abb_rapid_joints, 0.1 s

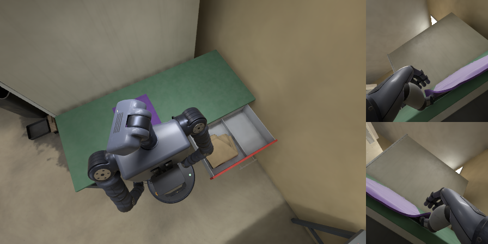R joints -20 14 -61 48 -132 -90 153, 197 -111 854, 87 12 -47, 46 7 88, 31, tips 15 25 124, 21 71 125, 4 72 125, -12 70 121, -28 71 109. L joints -32 9 -17 51 8 81 -4, 193 177 854, 86 -17 -48, -47 9 -88, 31, tips 15 -25 124, 21 -71 125, 4 -71 125, -12 -69 122, -28 -72 109. Torso joints 943. Base. Camera -177 -26 2183, 33 -19 -92, -47 -88 1
T_ROB_R: MoveAbsJ [-19.8,14.0,-60.9,48.2,-131.6,-90.3,152.7], vmax, fine, tool0;
T_ROB_R: g_MoveTo 31.3;
T_ROB_R: Set_thumb [15.1,25.0,124.0];
T_ROB_R: Set_index [20.6,71.0,125.0];
T_ROB_R: Set_middle [4.4,71.6,124.8];
T_ROB_R: Set_ring [-12.1,69.9,121.4];
T_ROB_R: Set_little [-27.9,71.4,108.9];
T_ROB_L: MoveAbsJ [-32.2,8.8,-17.3,50.8,7.6,81.4,-4.4], vmax, fine, tool0;
T_ROB_L: g_MoveTo 31.0;
T_ROB_L: Set_thumb [15.3,-24.8,123.8];
T_ROB_L: Set_index [20.8,-70.8,125.0];
T_ROB_L: Set_middle [4.1,-70.9,125.4];
T_ROB_L: Set_ring [-12.3,-69.3,122.0];
T_ROB_L: Set_little [-28.0,-71.5,109.4];
Set_torso [942.9];
Set_base [0.0,0.0,0.0];

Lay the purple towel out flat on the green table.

T_ROB_R: MoveAbsJ [-19.6,13.8,-60.9,47.5,-131.6,-90.5,153.1], vmax, fine, tool0;
T_ROB_R: g_MoveTo 13.2;
T_ROB_R: Set_thumb [16.1,42.0,120.0];
T_ROB_R: Set_index [20.6,62.0,123.0];
T_ROB_R: Set_middle [4.4,66.6,123.8];
T_ROB_R: Set_ring [-12.1,67.1,121.4];
T_ROB_R: Set_little [-27.9,68.8,108.9];
T_ROB_L: MoveAbsJ [-31.8,8.7,-17.3,50.1,7.6,81.7,-4.3], vmax, fine, tool0;
T_ROB_L: g_MoveTo 13.5;
T_ROB_L: Set_thumb [16.3,-40.8,119.8];
T_ROB_L: Set_index [20.8,-61.8,123.0];
T_ROB_L: Set_middle [4.1,-65.9,123.4];
T_ROB_L: Set_ring [-12.3,-66.0,122.0];
T_ROB_L: Set_little [-27.0,-68.0,109.4];
Set_base [-0.1,0.0,0.0];
